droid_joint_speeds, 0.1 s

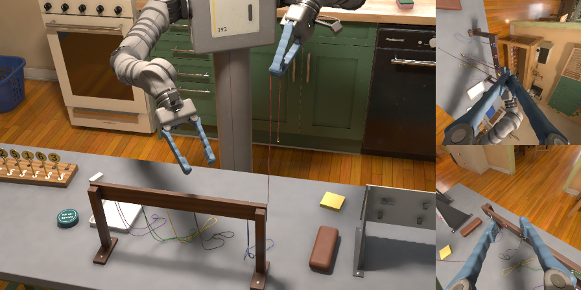R joints 80 30 -55 58 82 -66 19, 864 -256 1134, 76 26 -59, 33 -95 0, 50. L joints 105 16 -76 59 113 -69 -71, 762 -29 1304, 57 -58 -59, 41 -42 81, 0. Camera 1907 -356 1965, -79 12 -60, 18 98 -5

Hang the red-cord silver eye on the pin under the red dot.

[-0.12, 0.12, -0.21, 0.92, -0.39, -0.39, 1.21, 0.60, 0.16, -0.19, 0.13, -0.42, 0.17, -0.26, -0.11, 1.00]
